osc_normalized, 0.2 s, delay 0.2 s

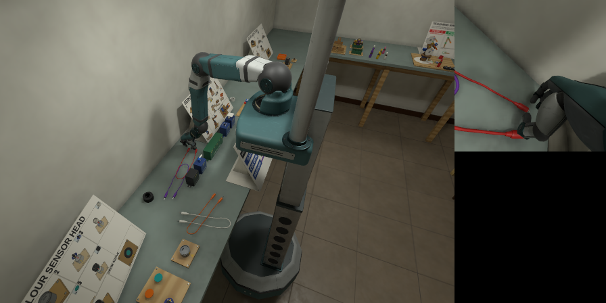R 531 -153 16, -5 -9 -99, 98 -20 -3, 15, tips 17 26 106, 17 68 107, 6 44 74. Base. Camera -53 797 1043, 24 -68 -70, -94 -34 0

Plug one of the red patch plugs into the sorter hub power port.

[0.000, 0.001, -0.027, 0.000, 0.000, 0.000, 0.70, 0.000, 0.000, 0.000, 0.000, 0.000, 0.000, 0.000, 0.000, 0.000, 0.000, 0.000, 0.000]
